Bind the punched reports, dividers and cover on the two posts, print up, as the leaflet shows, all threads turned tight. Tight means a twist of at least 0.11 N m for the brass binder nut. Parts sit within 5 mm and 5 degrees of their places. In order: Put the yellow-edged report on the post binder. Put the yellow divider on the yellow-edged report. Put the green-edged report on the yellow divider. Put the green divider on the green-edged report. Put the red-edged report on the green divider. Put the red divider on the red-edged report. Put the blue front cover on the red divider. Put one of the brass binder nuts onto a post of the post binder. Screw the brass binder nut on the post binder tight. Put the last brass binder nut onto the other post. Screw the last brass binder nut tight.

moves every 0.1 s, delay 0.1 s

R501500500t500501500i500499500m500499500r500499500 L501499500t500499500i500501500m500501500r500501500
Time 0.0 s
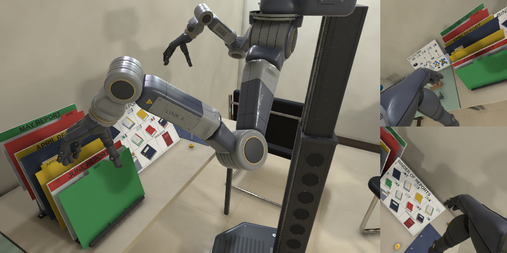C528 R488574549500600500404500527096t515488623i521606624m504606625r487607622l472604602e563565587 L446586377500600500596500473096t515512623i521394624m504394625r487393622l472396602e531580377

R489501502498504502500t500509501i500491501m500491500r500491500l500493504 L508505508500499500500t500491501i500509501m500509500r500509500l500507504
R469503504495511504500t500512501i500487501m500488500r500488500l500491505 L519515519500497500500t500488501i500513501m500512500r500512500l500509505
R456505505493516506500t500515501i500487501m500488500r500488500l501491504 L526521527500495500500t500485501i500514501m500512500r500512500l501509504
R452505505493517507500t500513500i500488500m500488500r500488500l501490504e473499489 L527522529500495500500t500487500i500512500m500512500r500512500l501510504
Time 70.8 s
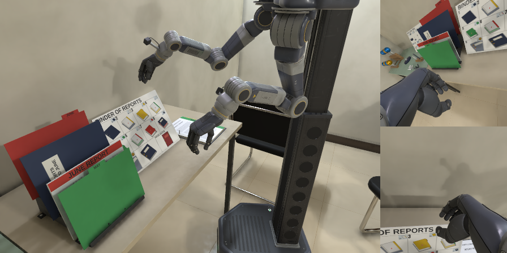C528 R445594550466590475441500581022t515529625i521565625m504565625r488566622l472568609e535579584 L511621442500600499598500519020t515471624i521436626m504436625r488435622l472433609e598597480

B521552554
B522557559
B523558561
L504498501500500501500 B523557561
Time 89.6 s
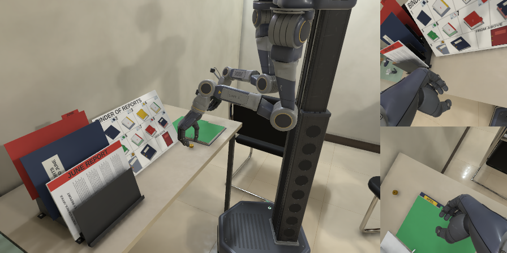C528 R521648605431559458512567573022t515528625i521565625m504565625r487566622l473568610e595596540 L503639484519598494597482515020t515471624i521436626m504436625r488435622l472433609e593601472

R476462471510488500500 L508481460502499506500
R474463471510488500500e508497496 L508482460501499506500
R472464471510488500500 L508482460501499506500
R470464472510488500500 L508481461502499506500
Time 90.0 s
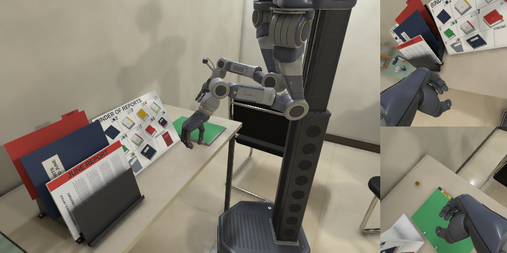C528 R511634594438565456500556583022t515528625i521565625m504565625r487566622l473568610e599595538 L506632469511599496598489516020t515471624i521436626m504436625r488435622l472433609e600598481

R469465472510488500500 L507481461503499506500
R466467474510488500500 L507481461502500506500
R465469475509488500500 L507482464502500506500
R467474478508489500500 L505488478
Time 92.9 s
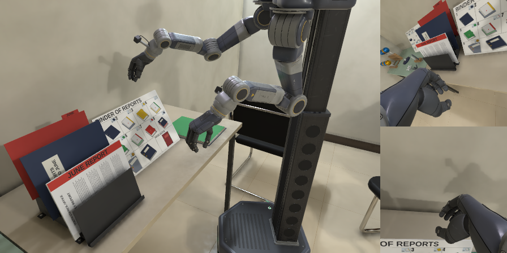C528 R435592554468591473436500577022t515528625i521565625m504566625r487566622l473568610e530568593 L510622449500600500598500518020t515471624i521436626m504436625r488435622l472433609e600597486

B506519512
B509531520
B511541528
B513550534
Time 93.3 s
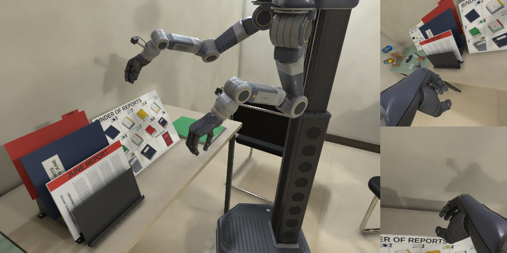C528 R430593538469590470432501574022t515528625i521565625m504566625r487566622l473568610e521568576 L510621436500600499597500522020t515471624i521436626m504436625r488435622l472433609e597597474

B515557537
B516561540
B516561541
B515560541
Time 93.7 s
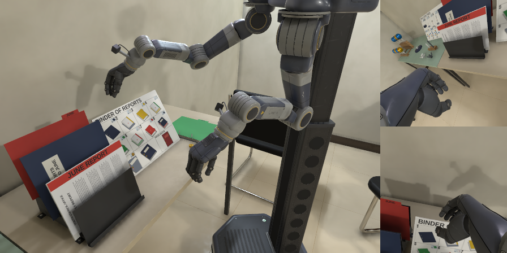C528 R421593498472591468425501566022t515528625i521565625m504566625r487566622l473568610e509568550 L511622404500600500595500532020t515471624i521436626m504436625r488435622l472433609e594597455

B514557538
B513552535
B512544530
R501499503500500501500 B510535523
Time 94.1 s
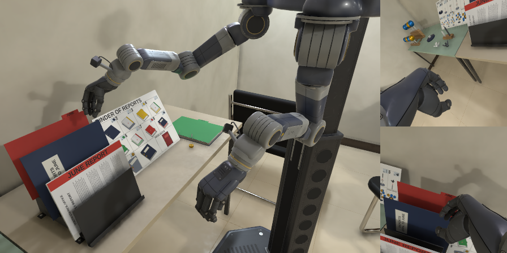C528 R416593451476591465418500557022t515528625i521565625m504566625r487566622l473568610e498568514 L517622369500600500590500543020t515471624i521436626m504436625r488435622l472433609e593597430

B507524516
B503512508
hold
hold
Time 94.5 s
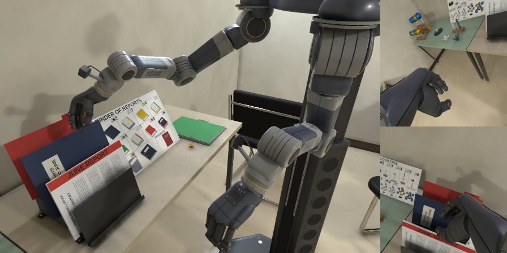C528 R416593430477591465415499553022t515528625i521565625m504566625r487566622l473568610e495568498 L521622353500600501588500548020t515471624i521436626m504436625r488435622l472433609e594596418

hold
hold
hold
hold
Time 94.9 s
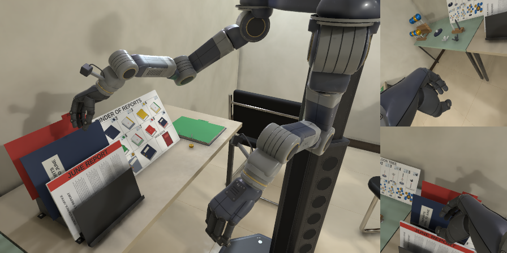C528 R416592433477590464415500553022t515528625i521565625m504566625r487566622l473568610e495568498 L521622356500600500588500547020t515471624i521436626m504436625r488435622l472433609e594597418

hold
hold
hold
R501502501
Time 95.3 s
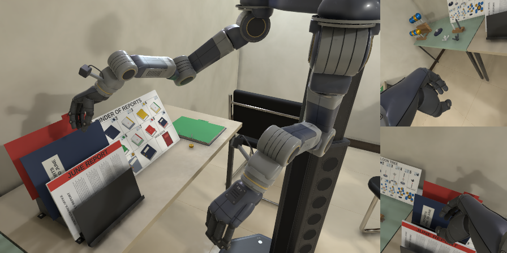C528 R416592431477591464415500553022t515528625i521565625m504566625r487566622l473568610e495568498 L521622354500600500588500548020t515471624i521436626m504436625r488435622l472433609e594597418

R500515501
R500529501500499500500
R500535502
R500535502
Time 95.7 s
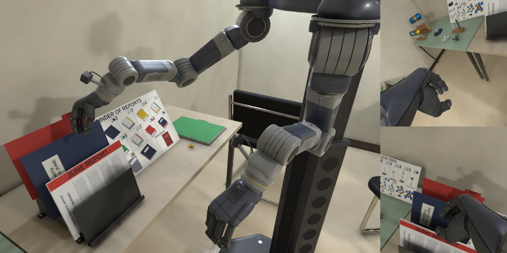C528 R416599432478591464415500552022t515528625i521565625m504566625r487566622l473568610e496571498 L520622355500600500588500548020t515471624i521436626m504436625r488435622l472433609e594597418

R500533502500499500500e506508500
R500531502e505506500
R501527501e505506498
R503524499i500499500m500499500r500499500e505506496
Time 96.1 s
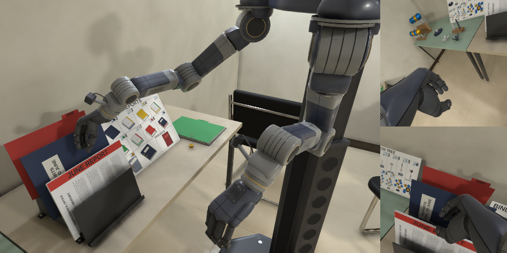C528 R415614432478591464414500551022t515528625i521565625m504566625r487566622l473568610e500575498 L520622355500600500588500548020t515471624i521436626m504436625r488435622l472433609e594597418

R505521498e504505496
R506519497t500501500l500499500
R507519496
R507516496
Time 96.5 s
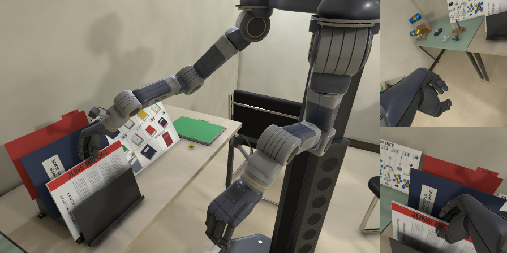C528 R416624432478591464414500551021t515528625i521565625m504565625r487565622l473568610e502578497 L520622355500600500588500548020t515471624i521436626m504436625r488435622l472433609e594596418

R505510498
hold
hold
Rt500505500i500495500m500496500r500495500l500495500
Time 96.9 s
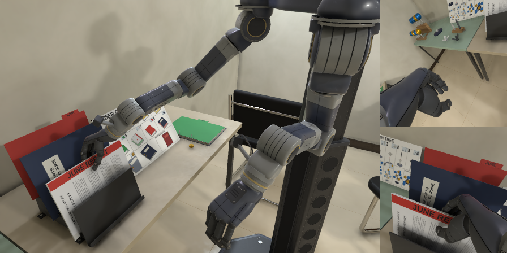C528 R418629430478591464414500551020t515529625i521565625m504565625r487565622l473567610e503579496 L520622355500600500588500548020t515471624i521436626m504436625r488435622l472433609e594597418

Rm500495500r500494500l500494500
Rt500505500i500494500m500495500r500494500l500494500
Rt500505500i500494500m500495500r500494500l500494500
Rt500505500i500499500m500495500r500494500l500494500
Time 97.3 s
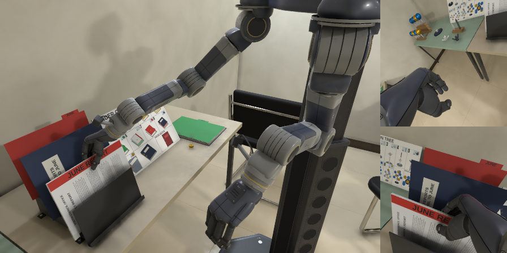C528 R418629431478591464414500551008t515535625i521558626m504559625r487558622l473560610e503579496 L520622355500600500588500547020t515471624i521436626m504436625r488435622l472433609e594597418

Rt500505500m500495500r500494500l500494499
Rt500505500m500495500r500495499
Rt500504498i500496499m500499499r501498499l500497500
Rt501513495i499492498m500498498r501497499l501500500
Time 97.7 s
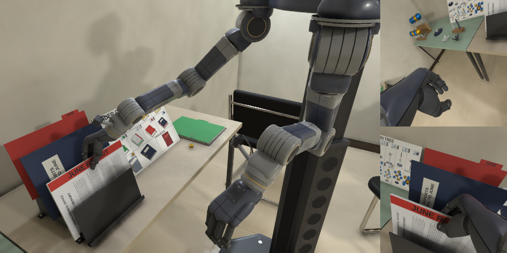C528 R418629431478591464414500551004t515538625i521558626m504555626r487553622l472554609e503579496 L520622355500600500588500547020t515471624i521436626m504436625r488435622l472433609e594597418

Rt502520491i499488496m500496497l501499500
R501497500t502522491i499489496m500495498r500497499l501498499
R501484500i499489496r500496498l500499499
R500469501m501495498
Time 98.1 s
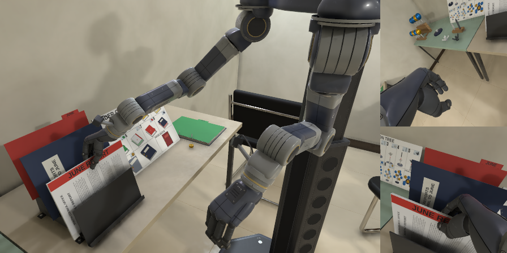C528 R418627430479591464414500551001t515539624i521556625m504555625r487553622l473554609e503579496 L520622355500600500588500548020t515471624i521436626m504436625r488435622l472433609e594597418

R500458501e491490505
R502452501r501497499e489487505
R502448500e487485503
R501447500e486483501
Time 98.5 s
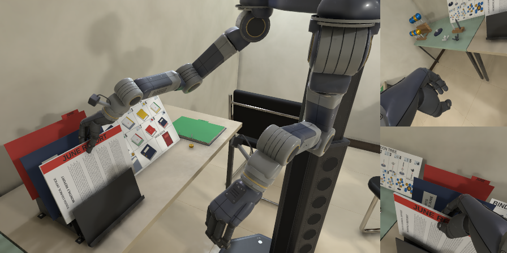C528 R418610431478591464414500551001t515540624i520556625m504554625r487552622l473553608e500576498 L520622355500600500588500548020t515471624i521436626m504436625r488435622l472433609e594597418

R501447500e486481499
R501446500e486479498
R501447500e485478496
R501447500e485476495
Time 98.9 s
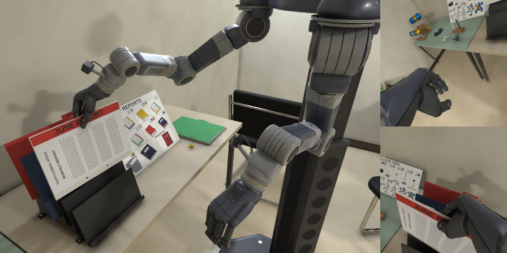C528 R418585431478591464414500551001t516540624i520556625m504554625r488551621l473553608e493566498 L520622355500600500588500547020t515471624i521436626m504436625r488435622l472433609e594597418

R502446500e486474495
R502446500e487472494
R501447500e487470493
R501447500e488469492
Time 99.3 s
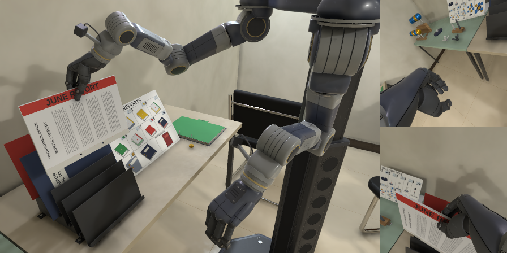C528 R418564431478591464414500551001t516539624i520556625m504554625r488551621l473553608e489557496 L520622355500600500588500547020t515471624i521436626m504436625r488435622l472433609e594597418

R502447501e490469491
R502450501e492469491
R502469500e495479494
R501489500
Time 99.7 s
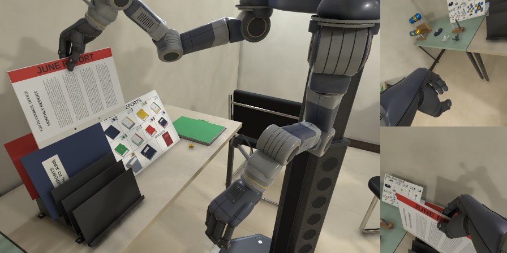C528 R418543431478591464414500551001t516540624i520556625m504554625r488551621l473553608e484544492 L520622355500600500588500547020t515471624i521436626m504436625r488435622l472433609e594597418

hold
hold
hold
hold
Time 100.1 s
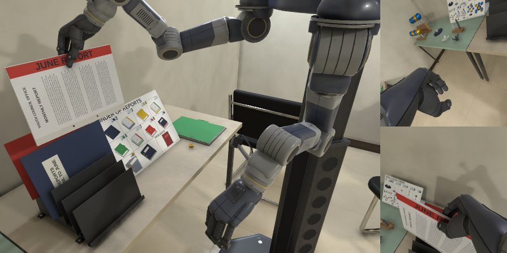C528 R418543430478591464414500551001t516539624i520556625m504554625r488551621l473553608e484542491 L520622355500600500588500548020t515471624i521436626m504436625r488435622l472433609e594597418

R503498500
R503497499
hold
hold
